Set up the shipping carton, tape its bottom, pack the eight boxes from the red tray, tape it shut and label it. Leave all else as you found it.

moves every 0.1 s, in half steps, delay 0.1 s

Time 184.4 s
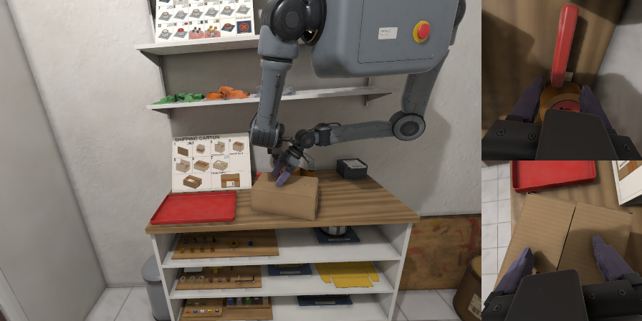C520 R530606479442581497495500600093e647549457 L540615541502598519503481598060e517545446

L500522500484500499500
L500542500472500499500
L502548502474502499500e517476567
L502552498482502499500e505476556
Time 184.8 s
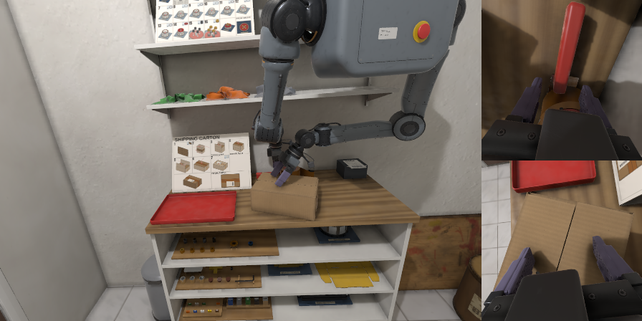C520 R530606479441581497495500600093e647549457 L540623541502600504503496600060e522542457

L498554498492500500500
L500552500
L500532500
hold
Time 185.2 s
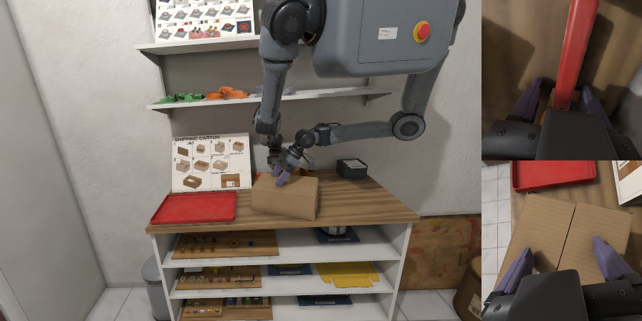C520 R530606479442581497495500600093e647549457 L540633541502600500503500600060e522539463

L502500500
L502500500500500500460
L502500500500500500460
L500500500500500500460
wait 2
